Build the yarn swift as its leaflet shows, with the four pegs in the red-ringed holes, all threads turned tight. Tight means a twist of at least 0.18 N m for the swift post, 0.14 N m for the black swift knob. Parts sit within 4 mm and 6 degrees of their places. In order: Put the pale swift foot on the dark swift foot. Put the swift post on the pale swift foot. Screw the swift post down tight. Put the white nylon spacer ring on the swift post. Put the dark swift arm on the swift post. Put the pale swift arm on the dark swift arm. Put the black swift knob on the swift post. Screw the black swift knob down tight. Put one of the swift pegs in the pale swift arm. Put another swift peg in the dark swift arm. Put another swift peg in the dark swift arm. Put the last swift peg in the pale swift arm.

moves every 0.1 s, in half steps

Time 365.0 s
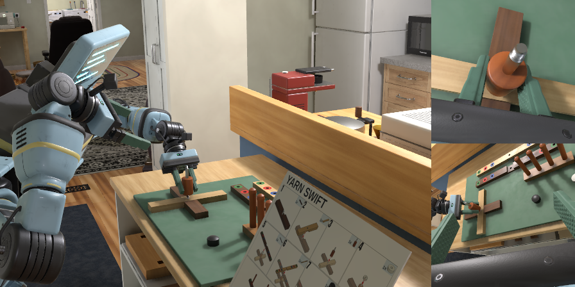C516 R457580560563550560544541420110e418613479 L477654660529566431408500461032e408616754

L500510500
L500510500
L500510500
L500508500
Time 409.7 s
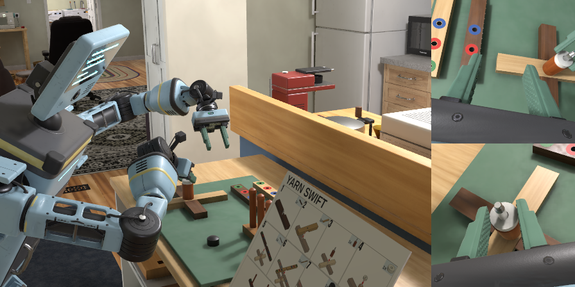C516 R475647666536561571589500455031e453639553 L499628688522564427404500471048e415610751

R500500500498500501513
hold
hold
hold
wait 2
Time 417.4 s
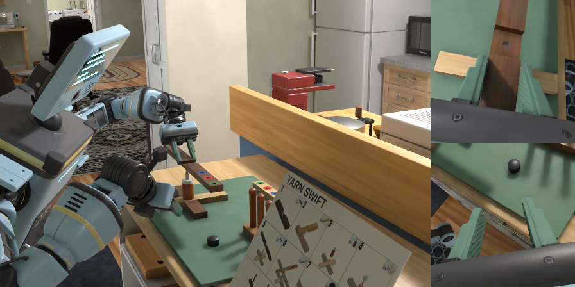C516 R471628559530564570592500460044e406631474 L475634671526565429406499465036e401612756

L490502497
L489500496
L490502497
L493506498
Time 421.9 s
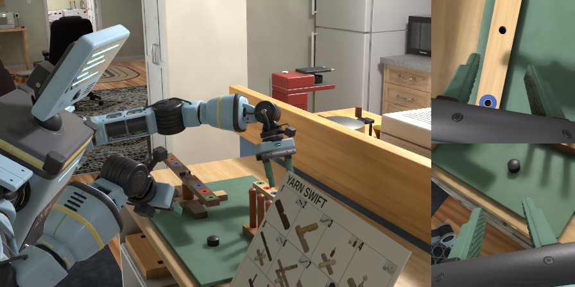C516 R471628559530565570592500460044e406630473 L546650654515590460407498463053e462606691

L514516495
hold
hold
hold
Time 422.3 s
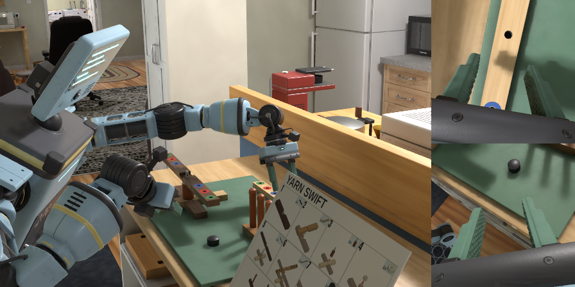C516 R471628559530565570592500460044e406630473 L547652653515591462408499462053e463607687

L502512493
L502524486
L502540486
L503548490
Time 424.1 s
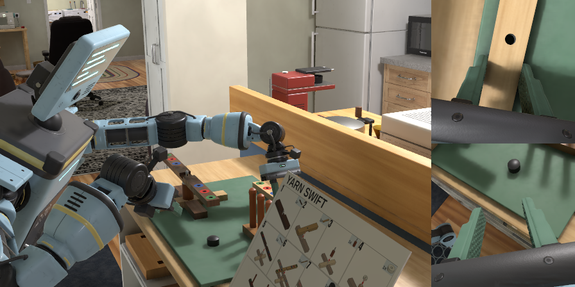C516 R471628559530565570592500460044e406630473 L548664650515591462407499462036e464613685

L498472501500496500500
L489460508500490500500
L476456515500484500500
L464448522499480498500
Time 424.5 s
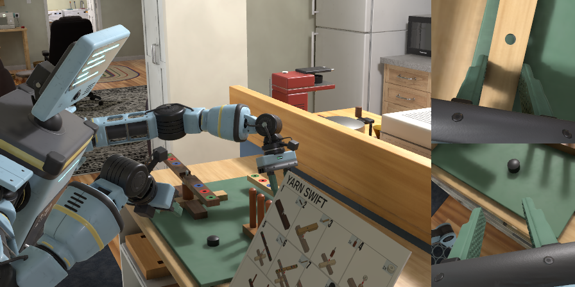C516 R471628559530564570592500460044e406630473 L546656652518592464411500455036e462608694

L451446521497478500500
L443444520498478501500
L432440519498474501500
L417440519498468501500
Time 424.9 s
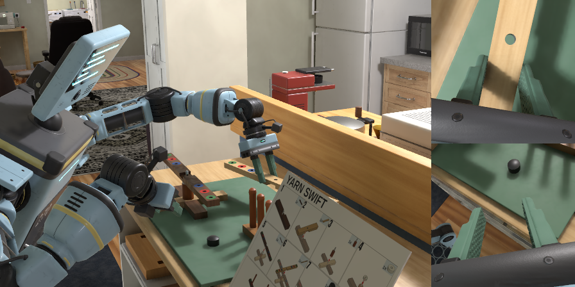C516 R471628559530564570592500460044e406631473 L533644657525591468421500439036e453598713

L403440517498464501500
L391444511498458501500
L382450503498450501500e433450555
L378464493498446501500e443454537
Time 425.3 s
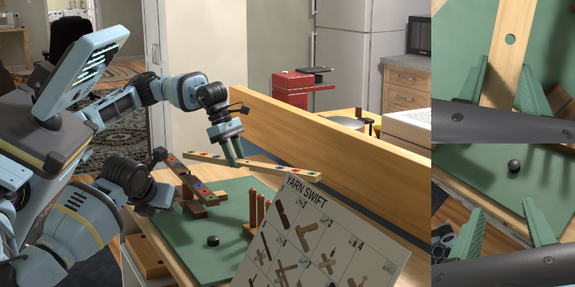C516 R471628559530564570592500460044e406630473 L510632660534591478445500416036e439587728

L379478488500442503500e461472524
L385492483500440503500e485498514
L394502479501440502500e508502494
L406514478501438502500e528508477
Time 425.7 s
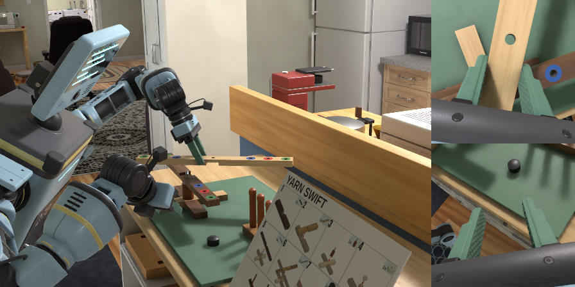C516 R471628559530565570592500460044e406630473 L485630657540591495488500401036e434584731

L417520475500436500500e540506463
L441524481500442500500e537498460
L466522488501454502500e529488461
L484516495500474503500e515492474
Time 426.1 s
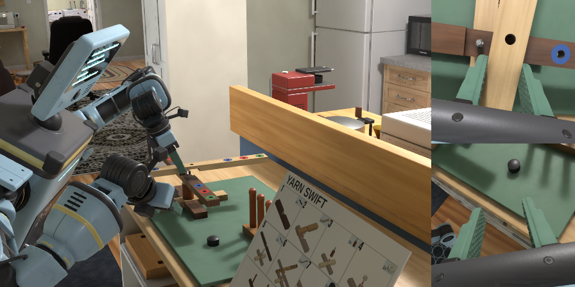C516 R471628559530565570592500460044e406630473 L471635653538591513532500405036e441584723

L496504498500492500500
hold
hold
hold
L498500501
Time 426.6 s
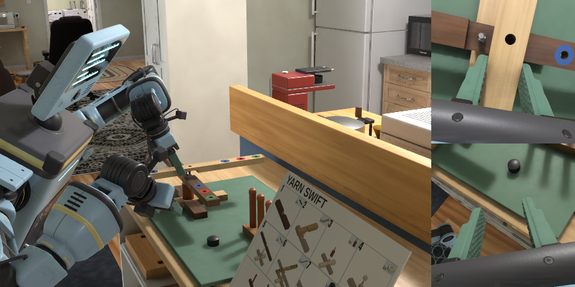C516 R471628559530565570592500460044e406630473 L471636653538592514535500406036e442584722

L498500504
L498502507
L496502508
L494502509
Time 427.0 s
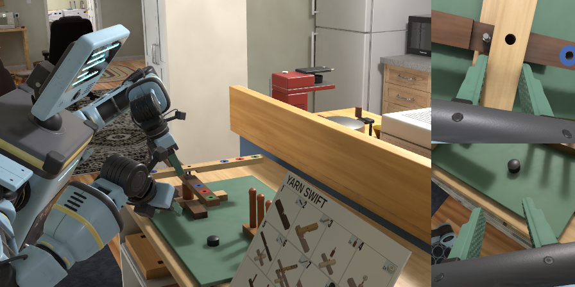C516 R471628559530565570592500460044e406630473 L470636655538592514535500406036e441584723

L496502511
L496502511
L496502508500498500500
L496502508
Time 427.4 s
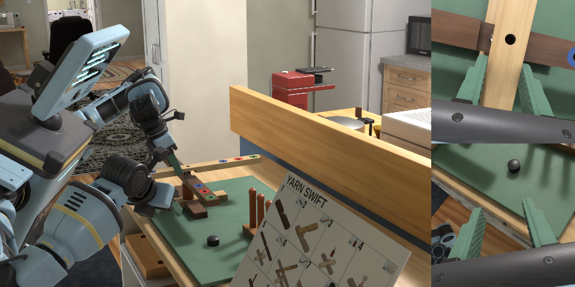C516 R471628559530565570592500460044e406630473 L469637657538592514536500407036e440585725

L496502511
L496502511
L494502509
L496502508
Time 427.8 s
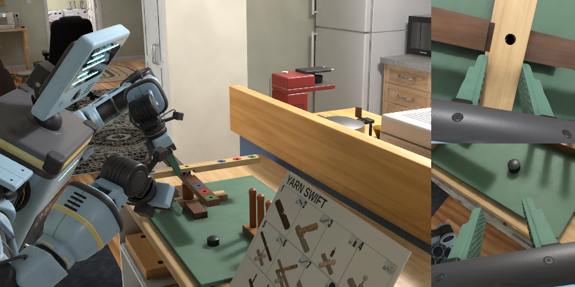C516 R471628559530565570592500460044e406630473 L468638659538592514536500407036e439586728

L497502510
L498506507
L498508504
L498510501
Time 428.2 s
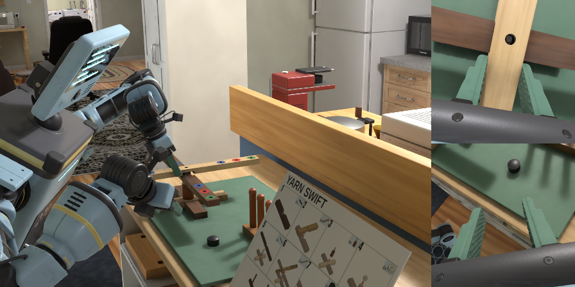C516 R471628559530565570592500460044e406630473 L468639660538592514536500407036e438587729

L499510498
L499510498
L500510500
L500510500
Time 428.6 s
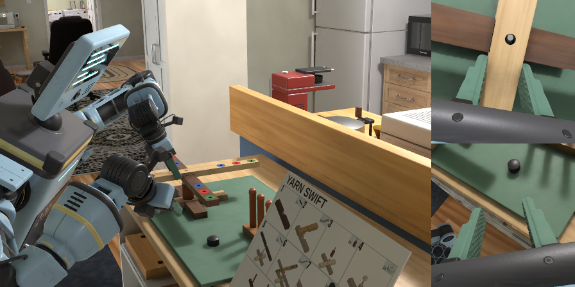C516 R471628559530565570592500460044e406630473 L468642660538591514536500407036e438588729

L500508500
L499512498
L497514500
L497510500
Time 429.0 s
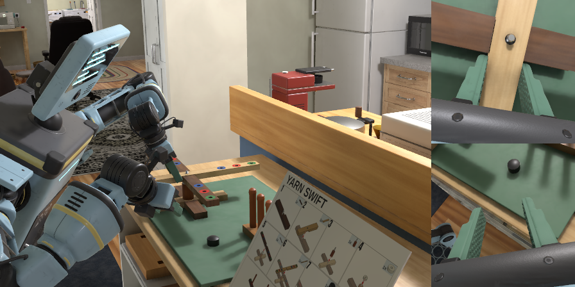C516 R471628559530565570592500460044e406630473 L468644660538591514536500407036e439589729

L497506500
hold
hold
L499502498500500503514
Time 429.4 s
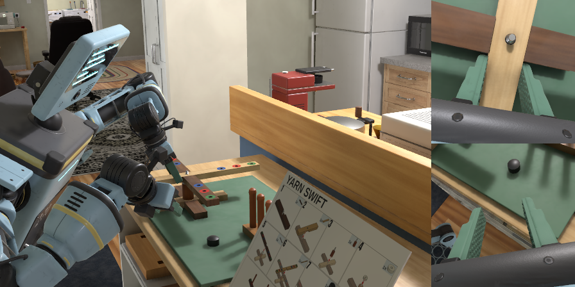C516 R471628559530565570592500460044e406630473 L468644660538591515536500407038e439590729

hold
L499500498
hold
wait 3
L497486500
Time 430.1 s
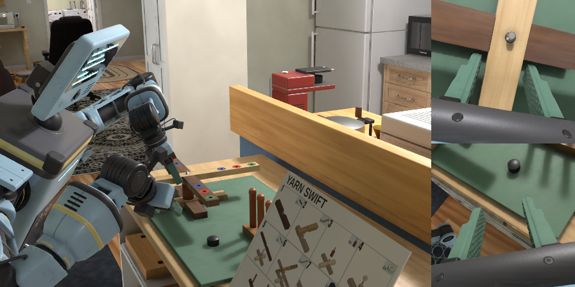C516 R471628559530565570592500460044e406630473 L468644660537592514536500407050e439590729

L495472496e493480498
L494466492498496501500e496474491
L494466482498492504500
L504470455497486510500
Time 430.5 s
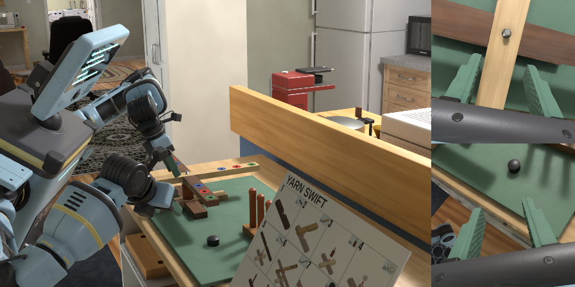C516 R471628559530564570592500460044e406630473 L466638658536592514538500408050e439585727

L515478426494480515500
L526484401492476516500e553476403
L534490388492474516497e552480392
L543494383491474514500e548492387
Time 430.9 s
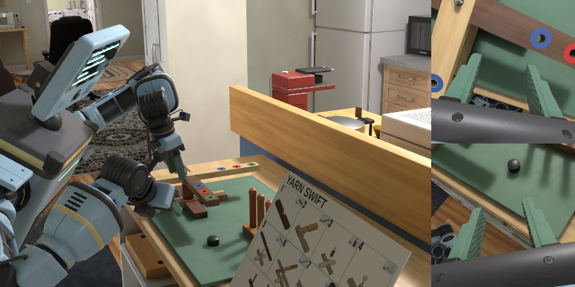C516 R471628559530565570592500460044e406630473 L471634638521597515554501416047e450580706

L550502383490474513500e542504389
L555510387488472511500
L559518391487472510500
L562530396487472510500
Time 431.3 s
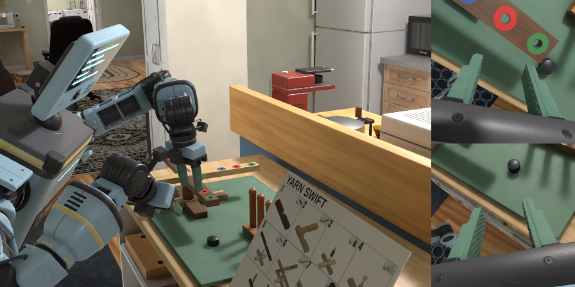C516 R471628559530565570592500460044e406630473 L482635612508599510570501429047e458583681

L563544403486470508500
L554562422488472507500
L541570447489476506500
L526560471491484502500
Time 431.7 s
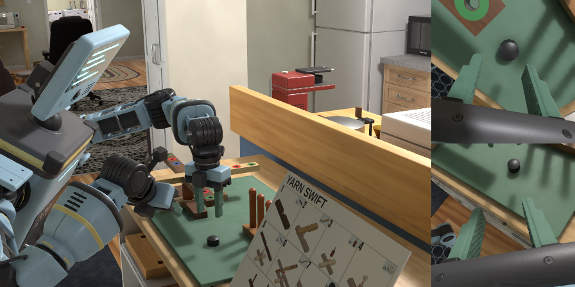C516 R471628559530565570592500460044e406630473 L493647595499600502583502445047e461593664

L513542490494492499500
L504522499
hold
hold
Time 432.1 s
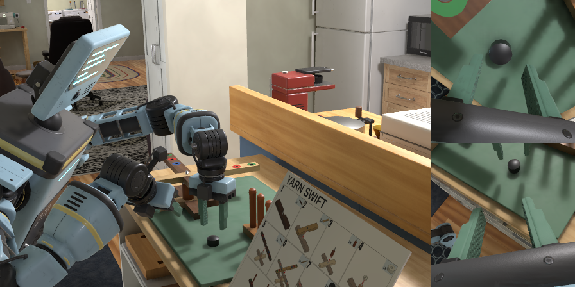C516 R471628559530565570592500460044e406630473 L495653593499600500585500448047e462597663

hold
L497510502
L495524504
L495538504
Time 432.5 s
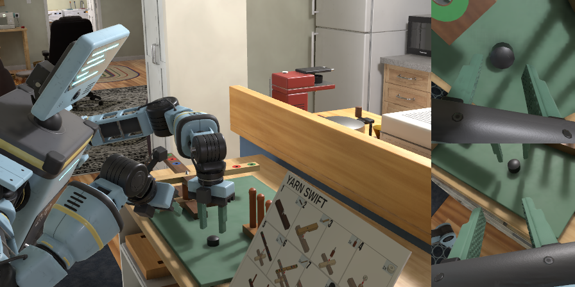C516 R471628559530565570592500460044e406630473 L494656594500600500585500448047e462598664

L496544501
L497540500
L500528500
L500514500
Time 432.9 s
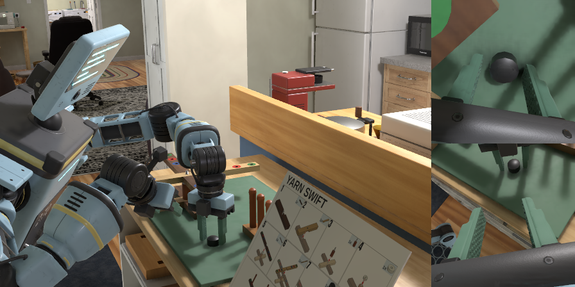C516 R471628559530565570592500460044e406630473 L494664594500600500585500448047e463602664

hold
hold
L500500500500500500460
L500500500500500500460
L500500500500500500460
